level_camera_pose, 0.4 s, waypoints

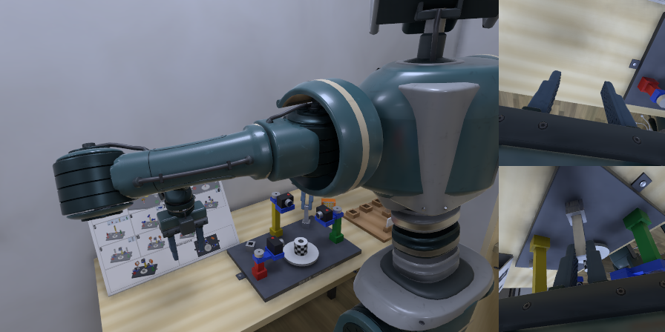R 166 562 905, -15 84 -53, 96 0 -27, 13. L -186 499 623, 0 100 0, 89 0 46, 56. Base. Camera 662, -2 40 92, 100 6 0
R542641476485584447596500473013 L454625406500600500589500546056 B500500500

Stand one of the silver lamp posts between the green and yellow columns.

R542641476486584448596500473028 L453625406
